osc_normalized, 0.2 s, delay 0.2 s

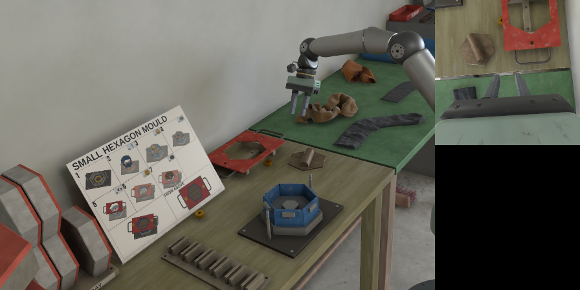R 22 -617 914, 44 0 -90, 0 -100 0, 34. Base. Camera 1370 288 1660, -63 -62 -46, -65 75 -11

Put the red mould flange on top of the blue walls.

[0.048, -0.167, -0.064, 0.000, -0.212, 0.003, 0.39, 0.000, 0.000, 0.000]
